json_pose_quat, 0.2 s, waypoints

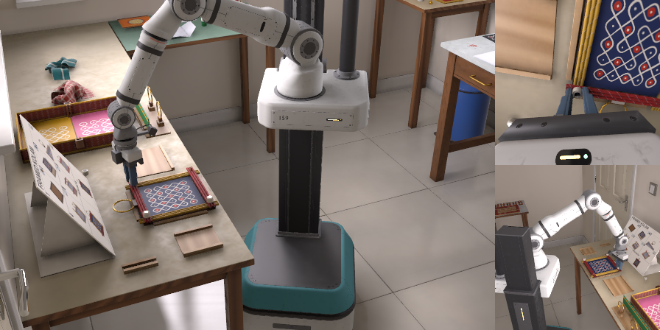R 350 -495 36, -1 1 -100, 72 69 0, 19. Base. Camera 1871 86 1037, -85 -12 -52, -13 99 -2
{"arm": {"position": [0.350, -0.495, 0.036], "rotation": [0.006, -0.393, -0.920, -0.003], "gripper": 0.019}, "base": [0.000, 0.000, 0.000]}

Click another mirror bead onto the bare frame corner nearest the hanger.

{"arm": {"position": [0.350, -0.494, 0.037], "rotation": [0.006, -0.393, -0.919, -0.003], "gripper": 0.030}}
